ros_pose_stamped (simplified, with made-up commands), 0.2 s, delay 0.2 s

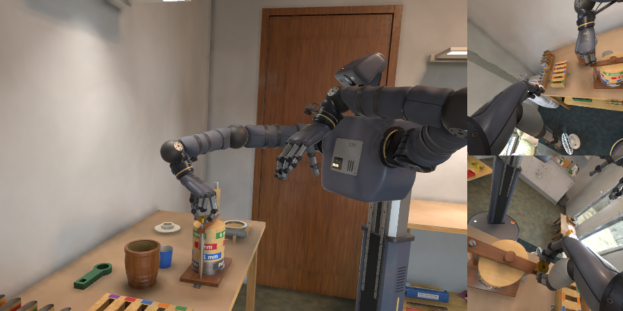R 576 -87 210, 0 0 -100, -68 73 0, 22, tips 15 27 124, 24 64 125, 6 64 125, -10 43 56, -22 42 51. L 401 144 382, 0 0 -100, -100 0 0, 96, tips 15 12 123, 21 -106 124, 4 -106 125, -13 -107 122, -28 -104 102. Base. Camera 914 846 528, -42 -90 -12, -91 42 4
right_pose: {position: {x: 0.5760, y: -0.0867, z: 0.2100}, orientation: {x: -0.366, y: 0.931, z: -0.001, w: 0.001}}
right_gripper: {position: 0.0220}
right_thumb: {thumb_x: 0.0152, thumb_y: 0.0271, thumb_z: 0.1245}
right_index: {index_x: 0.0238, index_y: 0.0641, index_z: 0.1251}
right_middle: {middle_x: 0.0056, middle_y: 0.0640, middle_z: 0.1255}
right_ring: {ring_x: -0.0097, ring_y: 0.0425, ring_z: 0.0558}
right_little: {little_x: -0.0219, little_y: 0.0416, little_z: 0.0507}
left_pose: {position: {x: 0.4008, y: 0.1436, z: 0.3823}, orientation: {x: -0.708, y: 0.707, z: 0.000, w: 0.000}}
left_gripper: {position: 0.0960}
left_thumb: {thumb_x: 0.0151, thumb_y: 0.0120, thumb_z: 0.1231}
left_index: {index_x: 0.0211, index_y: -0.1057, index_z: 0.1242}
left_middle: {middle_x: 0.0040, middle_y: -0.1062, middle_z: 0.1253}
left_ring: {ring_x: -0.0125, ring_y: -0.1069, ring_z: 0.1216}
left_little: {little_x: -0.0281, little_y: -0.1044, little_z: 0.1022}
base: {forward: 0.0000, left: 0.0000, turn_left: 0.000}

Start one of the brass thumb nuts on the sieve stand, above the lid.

right_pose: {position: {x: 0.5754, y: -0.0871, z: 0.1989}, orientation: {x: -0.366, y: 0.931, z: -0.001, w: 0.001}}
right_gripper: {position: 0.0071}
right_thumb: {thumb_x: 0.0161, thumb_y: 0.0415, thumb_z: 0.1210}
right_index: {index_x: 0.0226, index_y: 0.0574, index_z: 0.1232}
right_middle: {middle_x: 0.0062, middle_y: 0.0558, middle_z: 0.1225}
right_ring: {ring_x: -0.0099, ring_y: 0.0420, ring_z: 0.0564}
right_little: {little_x: -0.0214, little_y: 0.0412, little_z: 0.0510}
left_pose: {position: {x: 0.4008, y: 0.1434, z: 0.3824}, orientation: {x: -0.708, y: 0.707, z: -0.001, w: 0.000}}
base: {forward: 0.0001, left: 0.0000, turn_left: 0.000}
